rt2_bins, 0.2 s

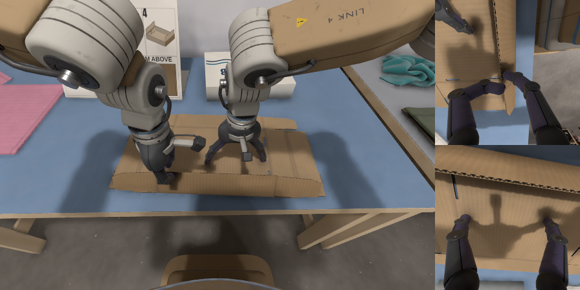R 388 -46 815, 1 0 -100, -6 100 0, 126, tips 0 -75 146, 0 74 146. L 318 108 855, 0 0 -100, -100 4 0, 0, tips 0 0 146, 0 -11 108. Base. Head 0 52. Camera 110 1 1234, 61 0 -79, 0 -100 0

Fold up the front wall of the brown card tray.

0 128 128 128 128 128 128 17 128 128 128 128 128 128 129 128 127 128 128 128 255 128 128 128 128 128 128 128 128 128 128 128
